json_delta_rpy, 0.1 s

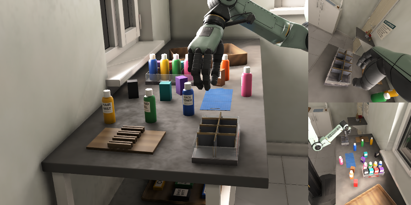R 438 240 158, 2 9 -100, 40 91 9, 46, tips 19 24 148, 31 89 150, 8 89 150, -13 48 79. Base. Camera 393 1310 482, 18 -92 -34, -98 -17 -6

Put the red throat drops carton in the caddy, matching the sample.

{"arm": {"position": {"x": -1.0, "y": -29.0, "z": 0.3}, "rotation": {"roll": -0.2, "pitch": 0.0, "yaw": -3.9}}}
